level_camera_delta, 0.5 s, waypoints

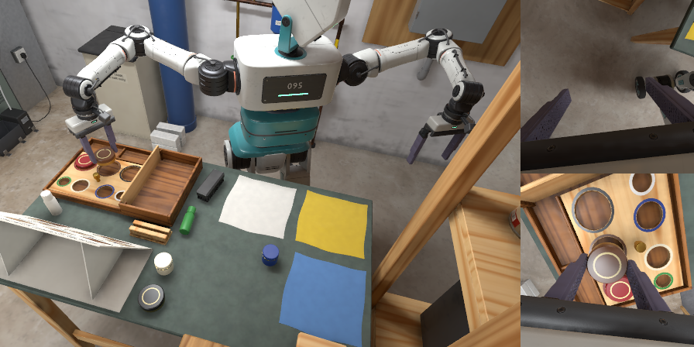R -479 808 820, 0 100 1, -66 0 -75, 67. L 629 746 816, 0 100 0, -97 0 -22, 128. Base. Camera 898, 5 73 69, 100 -7 0

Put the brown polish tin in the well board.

R499532501500500500495 L500500500 B500500500
